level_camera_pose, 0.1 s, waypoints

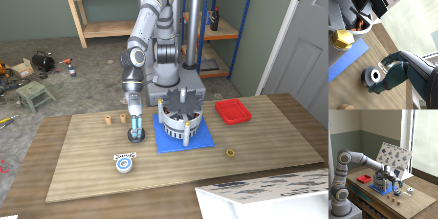R -99 459 432, -13 99 -6, 14 -4 -99, 68, tips 13 -1 105, 20 80 105, 5 79 105. Base. Camera 527, -1 67 74, 100 1 0
R475615358487599494514496401068t500500500i500500500m500500500 B500500500

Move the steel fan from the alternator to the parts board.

R476607358487599494514496401051t500510500i500490500m500490500
